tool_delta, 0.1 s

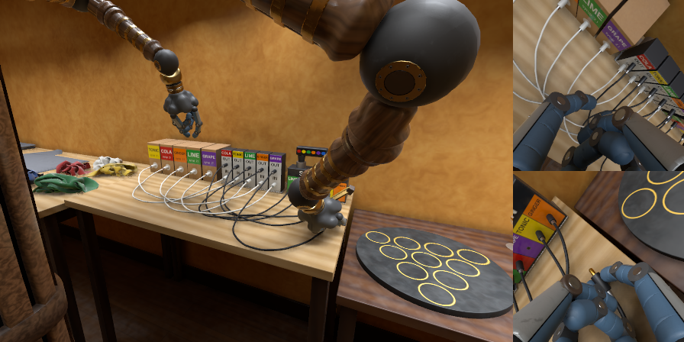R 245 410 793, 44 61 66, -34 79 -51, 0, tips 0 20 147, 17 0 177, 0 -26 105, -13 0 177. L -269 158 1061, 15 93 34, 38 -38 85, 0, tips 0 -23 143, 17 0 179, 0 24 101, -17 0 178. Base. Camera 429, 0 29 96, 100 -1 0

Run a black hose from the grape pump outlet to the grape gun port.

R495479488496498500500t500504496i482499488m500500508r519502488 L500500499t500493488i500500500m500501510r499500500 B500500500
